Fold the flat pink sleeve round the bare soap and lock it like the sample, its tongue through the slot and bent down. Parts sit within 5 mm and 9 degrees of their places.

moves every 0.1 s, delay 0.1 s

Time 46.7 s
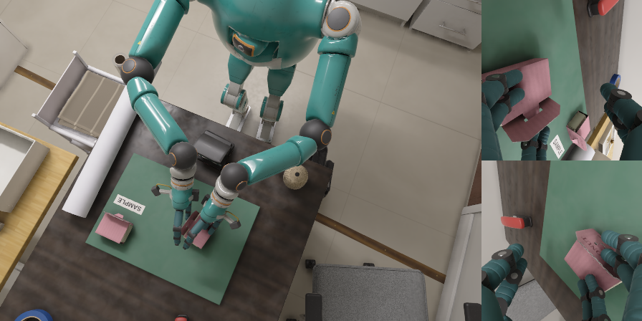C575 R455747266489568428501573569088t500447645i512552647m488553646e424717372 L470750261457568441452427451089t500554646i512448647m488448646e554735334

R503499498 L502485498
R503499498 L506484495500502501500i500499500
R503499498 L510490493500505501500i500505501m500503501
R504500498 L515499488500509501500m500508501
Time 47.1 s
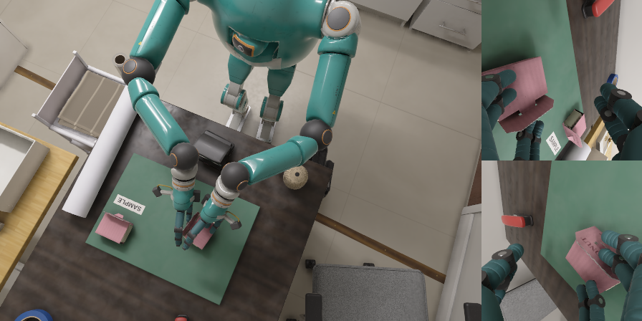C575 R456747265489569428501573569087t500447645i512552647m488551647e426716371 L472745260455568442452427452096t500554646i512442646m488439645e556733333

R503500498m500499500 L518504485501512501500i500505500
L516510487501510501500m500506501
Rm500500499 L511513491500507500500
L505518495
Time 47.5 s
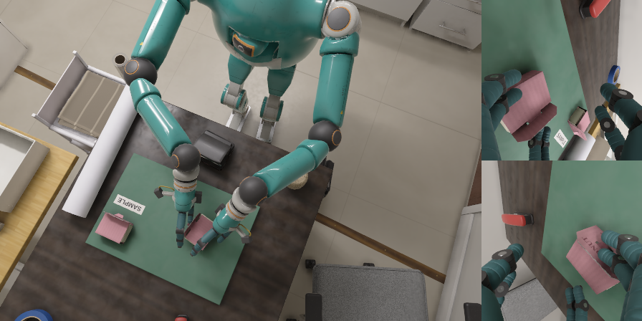C575 R457747265489569428501573569087t500447645i512552647m488550647e426716371 L478748255447568450446427459089t500554646i512447647m488447646e561733332

R500500500m500501500 L500517498
Rm500501500 L495513503
Rm500501500 L492506505
Rm500501500 L490503507
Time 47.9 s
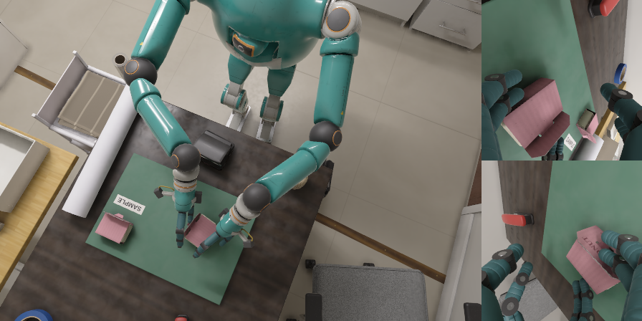C575 R457746265489568428501573569088t500447645i512552647m488551647e426716371 L478753255446568450445427460089t500554646i512448646m488448647e561735333

R499501500 L491502506
L495501504
R499501501 L498500501
R498503501m500501500
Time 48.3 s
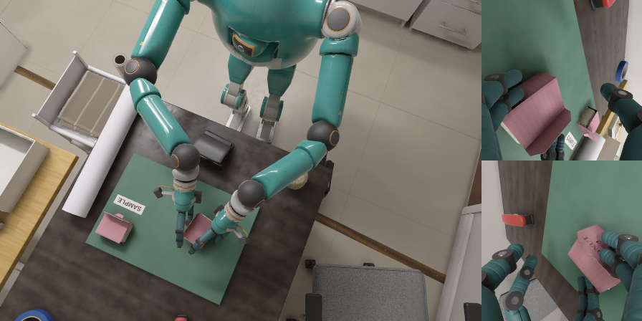C575 R457747265489569428501573569088t500447645i512552647m488552647e426716371 L475754256446568450445427460089t500554646i512448646m488448647e560735333

R496504502
R494504502
R495503502
R497502501
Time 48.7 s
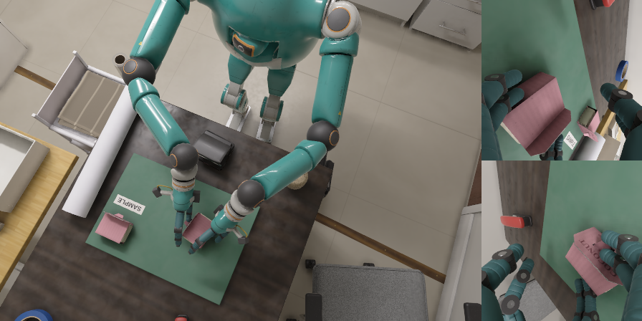C575 R455748266489569428501573569088t500447645i512552647m488552647e424717372 L475754257446568450445427460089t500554646i512448646m488448647e559735333

hold
Rm500501500 Lm500500499
hold
hold
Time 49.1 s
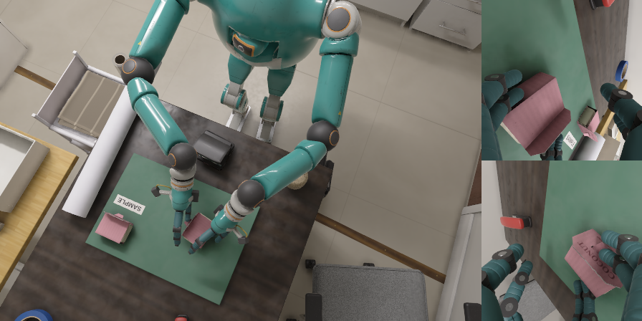C575 R455748266490569428501573569088t500447645i512552647m488551647e424717372 L475754256446568450445427460089t500554646i512448646m488448646e559735333

hold
R500505499m500502500
R500510499 Lm500500501
R500513499
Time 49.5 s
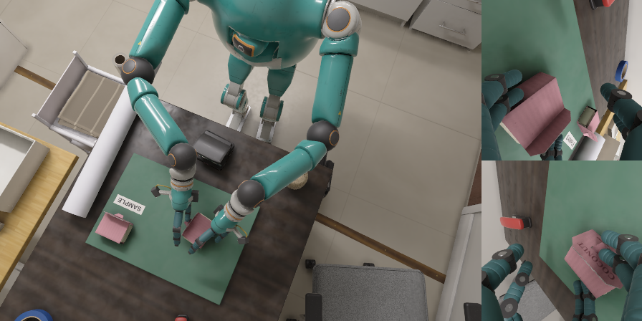C575 R455749266489569428502572569088t500447645i512552647m488552647e424718372 L475754256446568450445427460089t500554646i512448646m488447646e559735333

R501512499
R505510497m500503500
R508506495 Lm500501500
hold
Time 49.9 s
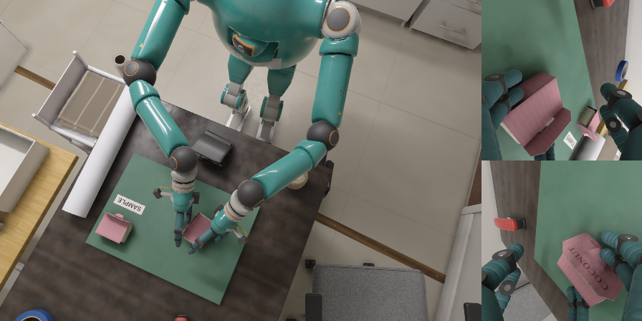C575 R456754265489569428501572569088t500447645i512552647m488553647e426720372 L475754256446568450445427460089t500554646i512448646m488447647e559735333

hold
Rm500499500
hold
hold
hold
R502500499m500498501
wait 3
Rm500498500
Rm500497500
hold
hold
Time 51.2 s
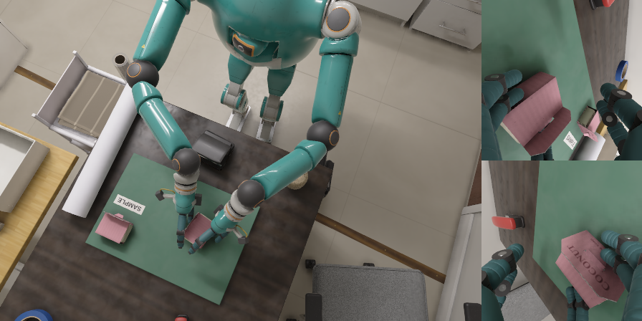C575 R456755264489569428501572569088t500447645i512552647m488553647e427720371 L475754256446568450445427460089t500554646i512448646m488448647e559735333

hold
hold
hold
Rm500497501 Lm500502500
hold
hold
hold
hold
hold
Rm500497500
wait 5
R497495506t500491500i500508500m500506501 L507496499t500508500i500492500m500492500
R492490513t500483500i500517500m500517500 L515491497t500515500i500483500m500483500
R489485519t500479500i500519500m500523499 L521487497t500520499i500481500m500476499
R492482523m500516499 L523484500t500515499m500484499
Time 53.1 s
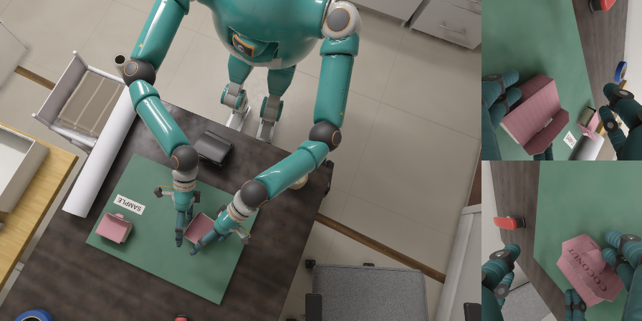C575 R454752268489568428501573569110t500436646i512563647m488562647e421720374 L479751256446568450445427460110t500564646i512437647m488437647e564735332

R494478528t500492499i500507499 L527480503t500508500i500493500m500493500
R495474530t500498500i500503500 L530477505e524498499
R495473531 L531475507e523498500
R495474531 L530475506m500501500
